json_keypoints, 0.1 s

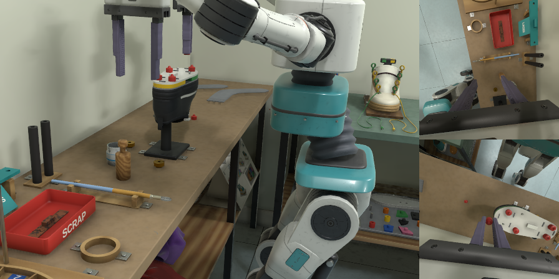R 444 -136 275, -1 -1 -100, -17 98 0, 19. L 392 362 292, 0 0 -100, 100 -1 0, 70. Base. Camera -19 1282 485, 24 -91 -32, -96 -27 4
{"right": {"points": [445.6, -135.3, 395.5, 447.9, -155.4, 275.6, 441.0, -116.6, 275.4]}, "left": {"points": [392.2, 362.4, 411.7, 437.4, 361.8, 291.8, 347.6, 362.8, 291.6]}, "base": [0.0, 0.0, 0.000]}

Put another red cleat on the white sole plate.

{"right": {"points": [452.6, -89.9, 384.5, 457.6, -98.3, 264.5, 447.5, -81.1, 264.5]}, "left": {"points": [392.2, 362.5, 411.3, 437.3, 361.7, 291.4, 347.5, 362.7, 291.2]}}
